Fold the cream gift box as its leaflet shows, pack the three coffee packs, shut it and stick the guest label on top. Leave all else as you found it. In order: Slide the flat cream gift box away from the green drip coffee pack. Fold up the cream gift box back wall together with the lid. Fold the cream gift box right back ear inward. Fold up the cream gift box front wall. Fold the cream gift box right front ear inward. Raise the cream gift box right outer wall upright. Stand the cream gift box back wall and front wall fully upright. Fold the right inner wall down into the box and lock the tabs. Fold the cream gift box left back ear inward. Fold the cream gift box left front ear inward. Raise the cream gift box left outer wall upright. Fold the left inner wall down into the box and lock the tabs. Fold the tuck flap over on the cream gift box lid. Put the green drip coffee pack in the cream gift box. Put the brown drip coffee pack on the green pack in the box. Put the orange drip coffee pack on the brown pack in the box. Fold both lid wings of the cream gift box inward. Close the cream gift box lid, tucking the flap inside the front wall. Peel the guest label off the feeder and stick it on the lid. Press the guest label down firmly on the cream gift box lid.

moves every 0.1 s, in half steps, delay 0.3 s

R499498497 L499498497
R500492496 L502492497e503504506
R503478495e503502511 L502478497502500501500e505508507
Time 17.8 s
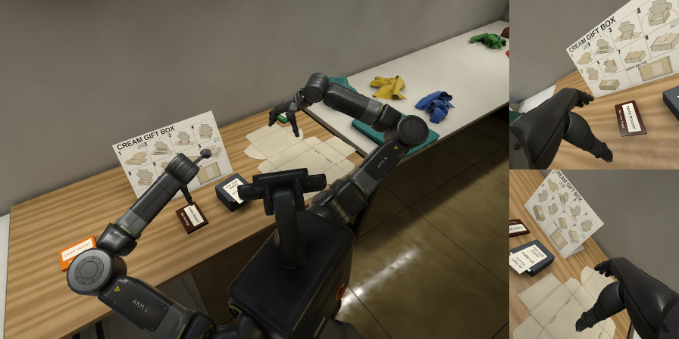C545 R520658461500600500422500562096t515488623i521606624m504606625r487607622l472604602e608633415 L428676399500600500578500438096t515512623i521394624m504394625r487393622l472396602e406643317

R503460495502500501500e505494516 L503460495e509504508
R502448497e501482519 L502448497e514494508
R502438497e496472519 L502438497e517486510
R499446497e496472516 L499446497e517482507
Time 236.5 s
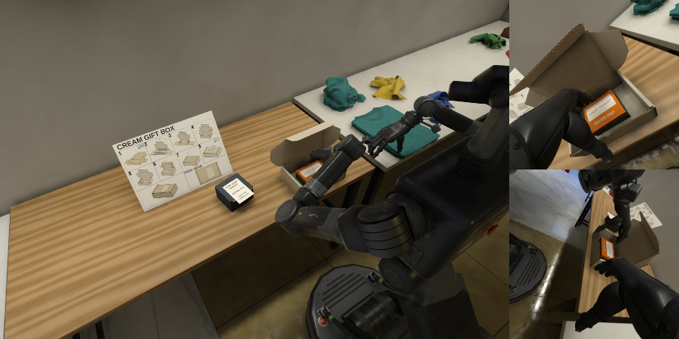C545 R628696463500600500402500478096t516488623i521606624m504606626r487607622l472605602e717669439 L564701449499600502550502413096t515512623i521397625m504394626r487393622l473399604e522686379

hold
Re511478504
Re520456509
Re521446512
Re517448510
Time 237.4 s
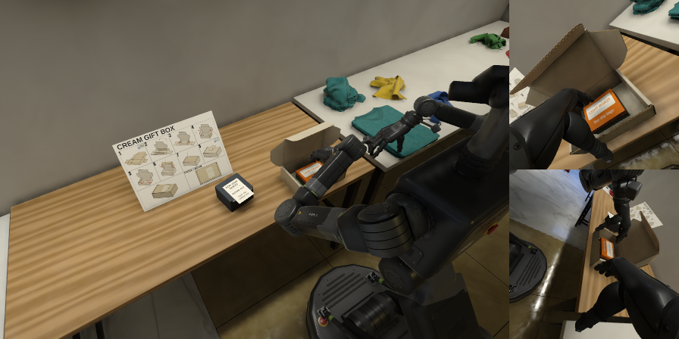C545 R628696463500600500402500478096t516488623i521606624m504606626r487607622l472605602e720660441 L564701449499600501550502413096t515512623i521397625m504394626r487393622l473399604e523686379

R478488518479546529500t500512500i500488500m500487500r500488500l500491504 L412478448522494473500t500488500i501508499m500513500r500511500l500508501
R479490520478548531500t500512500i500489500m500488500r500488500l500492502 L410478449522492473500t500488500i500510500m500512500r500513500l500513501e439494369
R480492519478550531500t500513500i500488500m500488500r500488500l500489501 L410478451525492473500t500487500i500511500m500512500r500512500l500511500e445482361
R478492518479548529500t500512500i500488500m500488500r500488500l500487500 L408480455525492473500t500489500i500512500m500512500r500512500l500504500
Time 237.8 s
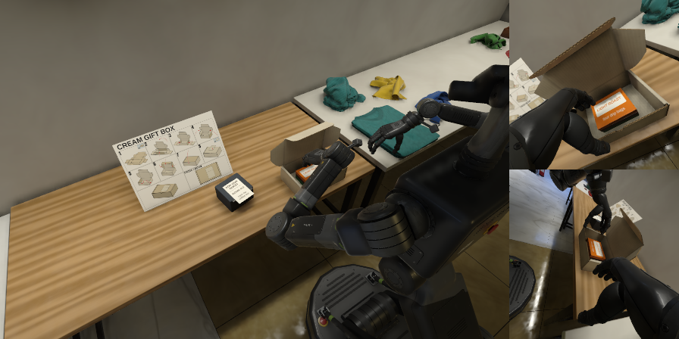C545 R625695466487599492401487499077t515500624i521592625m504593625r487593622l473595607e724654439 L554698443511599512553505415076t515499624i521408626m504407625r487406621l473410609e513688365

R479492516481546529500t500499500i500499500m500500501r500494500l500492500 L409482462525494473500t500501500i500501500m500500501r500506500
R479492516482542527500t500504500i500498500m500499500r500495500l500494500 L413484478522494473500t500496500i500503500m500501500r500506500l500503500
R481494517483540525500t500501500i500497500m500497500 L420484491521494475500t500498500i500504500m500503500r500503500l500503500
R483496513485536522500t500504500 L428486505519494479500t500496500
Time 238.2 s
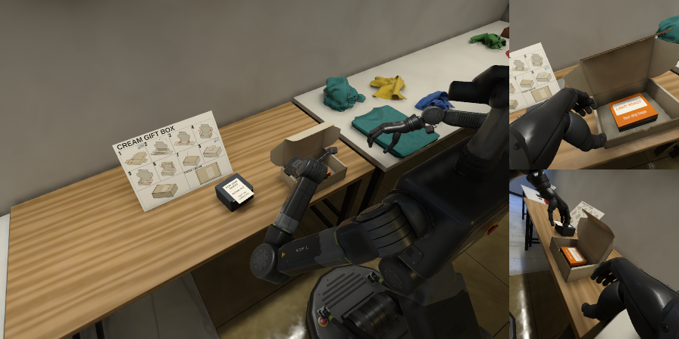C545 R620693470459590486414468539043t515517624i521575626m504575625r487576622l473579609e729647434 L534693433530590531559508420044t515483624i521423626m504425625r487423622l473422609e501684330

R483496509486530520500t500501500i500499500m500499500e501532487 L437490515517494482500i500501500m500501500r500501500
R484496507485528519500t500506499i500497499m500499499e500576468 L444494521515496486500t500493499i500503499m500501499
R486494513485530519500t500503500i500499500m500499500e494612450 L446494527513496485500t500498500i500502500m500501500
R485494514483538522500t500503500i500498500e475648431 L436494540515494481500t500497500i500503500m500502500
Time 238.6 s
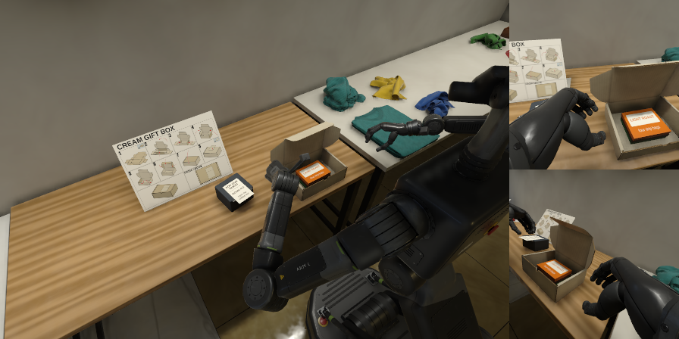C545 R616692473443582489432461562041t515518624i521573626m504574625r487573622l473575609e730645434 L520690432542580543563509423040t515482624i521426626m504426625r487427622l473425609e499679319

R479494516480546528500t500499500i500501500m500500501e446674412 L427492553520494477500t500502500i500499500m500501500
R477494517479550529500m500499500e416678402 L426494562523494476500t500501500i500499500
R475494516479548529500t500499500e390660403 L443494560519494479500i500499500
R475494516479548529500e370638405 L490496554511496488500
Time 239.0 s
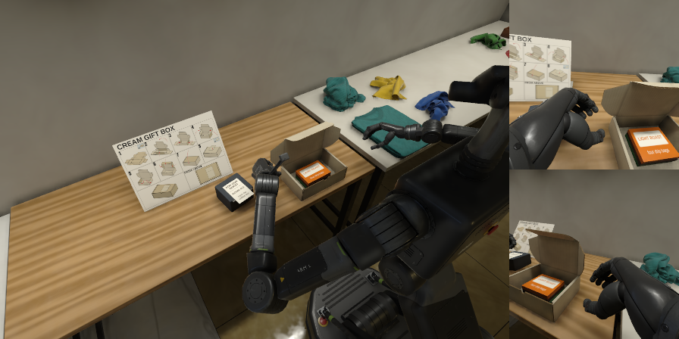C545 R612690475428569496458461582035t515522624i521571625m504573625r487573622l473575609e725676420 L507688440550567554567509426034t515478624i521429625m504428625r487427622l473425609e499679320

R475494516478548531500e353616407 L526498543506498494500
R475494516478550531500e341592412 L530498524
R473494512479548529500e348564428 L512498507500498500500
R465492513479548529500e357540444
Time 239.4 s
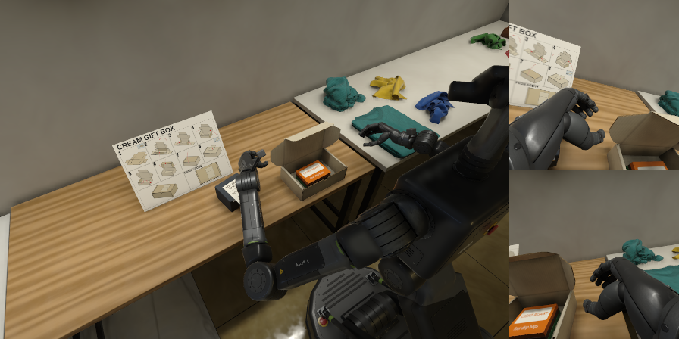C545 R606689479417553514496470595036t515521624i521573625m504572625r487573622l473575609e699705401 L500686452556554562570509429036t515479624i521427625m504428625r487427622l473425609e501683330

R456494517481544526500e372522466 L500500500
R443496520487532518500e396512496
R435498521494518510500e430506522 L507500504
R437498517e458502538 L524498514
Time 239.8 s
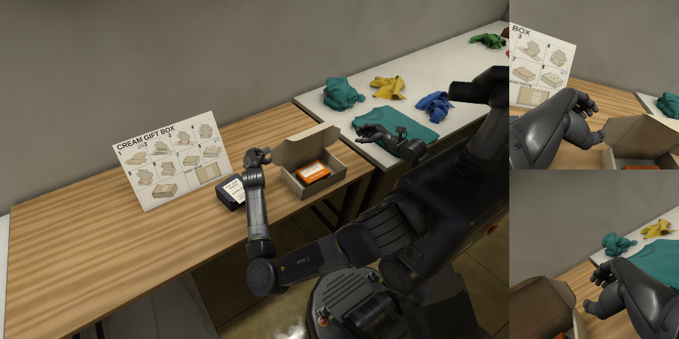C545 R600687483415539536534488593036t515521624i521573625m504572625r487573622l473575609e670714389 L502686453556554563571508430036t515479624i521427625m504428625r487427622l473425609e501684330

R448498514499502502500e476498542 L540498523
R458500513e490496542 L543498525
R466500511e496496539 L535498520
R475498507e500496532 L525498512
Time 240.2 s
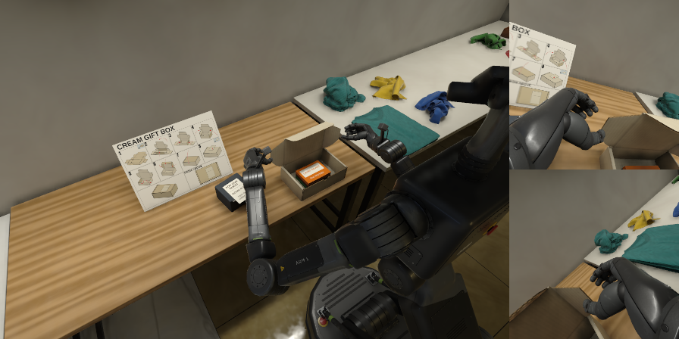C545 R587686487417535544545495589036t515521624i521573625m504572625r487573622l473575609e659715395 L505686455556554563571508430036t515479624i521427625m504428625r487427622l473425609e503686333

R486498504e502498522 L517498507
Re503498511
R500498500 L503498502
R501498498
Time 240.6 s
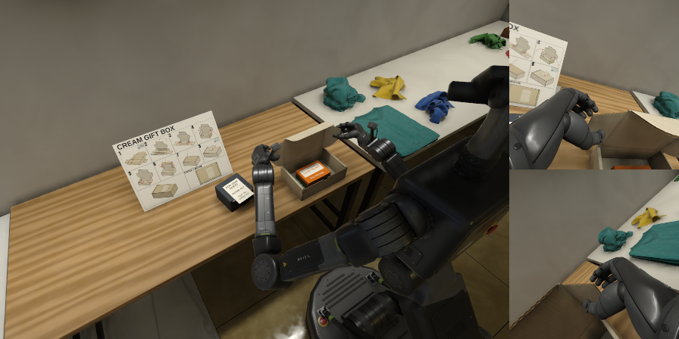C545 R581686489417535544545495589036t515521624i521573625m504572625r487573622l473575609e659714401 L511686458556554563571508430036t515479624i521427625m504428625r487427622l473425609e505688336

hold
hold
hold
L503498499
R503498502 L504498500
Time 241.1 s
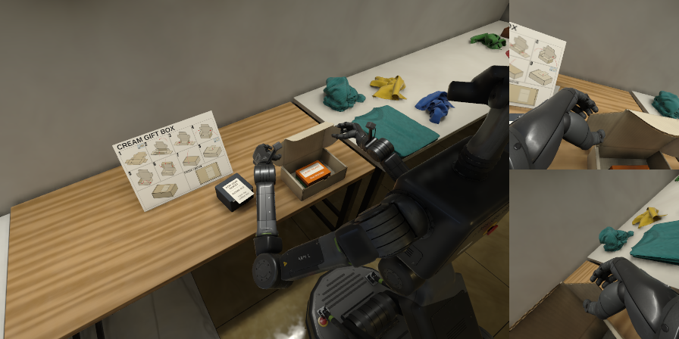C545 R580686489417535544545495589036t515521624i521573625m504572625r487573622l473575609e659714402 L511686459556554563571508430036t515479624i521427625m504428625r487427622l473425609e505689337

hold
L503498502
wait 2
R503500499t500501500m500499500r500498500l500499500 Lt500499500i500501500r500501500
Rt500505500i500496500m500495500r500495500l500495500 Lt500495500i500505500m500504500r500505500l500504500
Rr500495500
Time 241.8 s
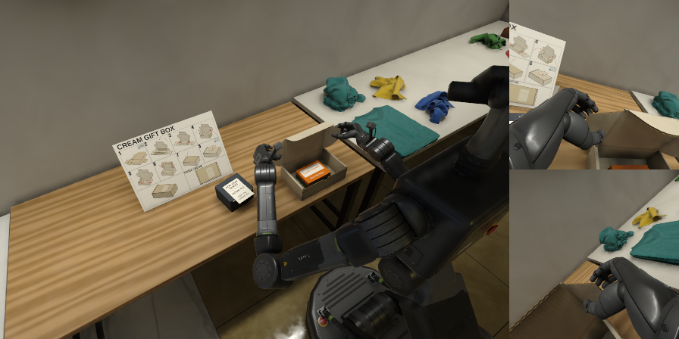C545 R580686489417535544545495589036t515521624i521573625m504572625r487573622l473575609e659714402 L512686459556554563571508430036t515479624i521427625m504428625r487427622l473425609e505689337

R502498501t500504500i500496500m500495500r500495500l500495500 Lt500496500i500505500m500504500r500505500l500504500
Rt500504500i500496500m500495500r500495500l500495500 Lt500496500i500505500m500504500r500505500l499504500
Ri500496500m500495500r500495500l500495500 Li500505500m500504500r500505500l499504500
Rt500504500i500496500m500495500r500494500l500495500 Lt500496500i500505500m500504500r500505500l500505500
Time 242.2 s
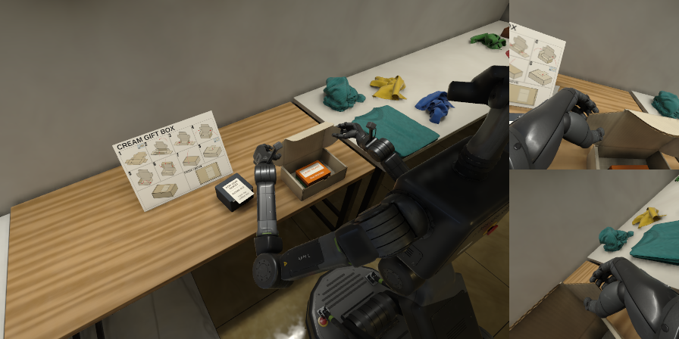C545 R580686489417535544545495589027t515525624i521569625m504567625r487567622l473570609e659714402 L512686459556554563571508430027t515474624i521433625m504432625r487432622l473428609e505689337

Rt500504500i500496500m500495500r500494500l500495500 Lt500496500i500505500m500504500r500505500l500506500
Rt500504500i500496500m500495500r500494500l500495500 Lt500496500i500505500m500504500r500505500l500506500
Rt500504500i500496500m500495500r500494500l500495500 Lt500496500i500505500m500504500r500505500l500506500
Rt500504500i500496500m500495500r500494500l500495500 Lt500496500i500505500m500504500r500505500l500506500
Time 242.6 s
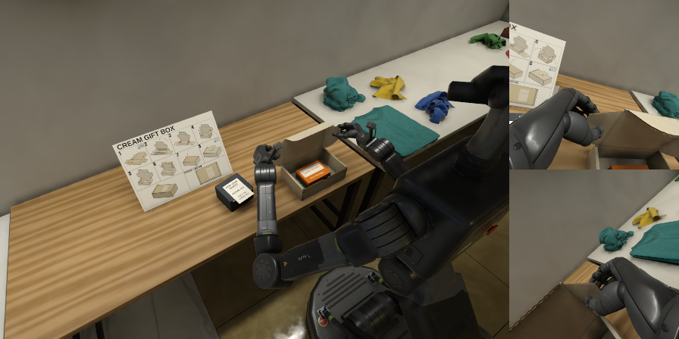C545 R580686489417535544545495589017t515530624i521564625m504561625r487560622l473563609e659714402 L512686459556554563571508430017t515470624i521439625m504437625r487439622l472435609e505689337

Rt500504500i500496500m500495500r500494500l500495500 Lt500496500i500505500m500504500r500505500l500506500
Rt500504500i500496500m500495500l500495500 Lt500496500i500506500m500504500r500505500l500506500
Rt499504500i500495500l500496500 Lt500496500m500504500r500505500l500505500
Rt499500500i500495500 Lt499500500m500505500r500500499
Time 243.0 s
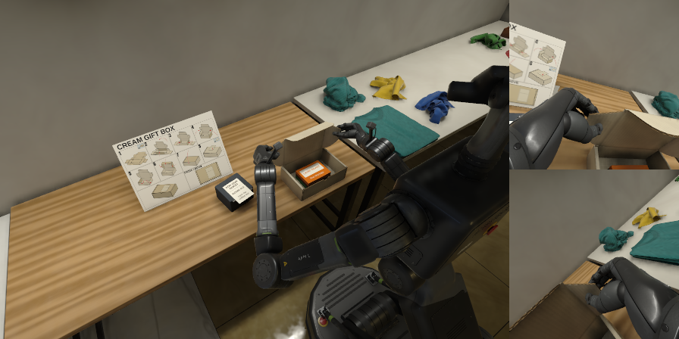C545 R580686489417535544545495589007t516535624i521559625m504554626r487553622l473557609e659714402 L512686459556554563571508430006t516465624i521445626m504442625r487444622l472442610e505689337

Ri500495500 Lm500505500
Rt500504499i500499500m500498499r500498499l500497500 Lt500496499i500503499m500499500r501502499l500503500
Rt501510497i500498498m500497498r501497499l500496500 Lt501490497i499506498m500499499r500501500l500504500
Rt501515495i500496497m500496498 Lt501485495i499508497m500501498r500501500
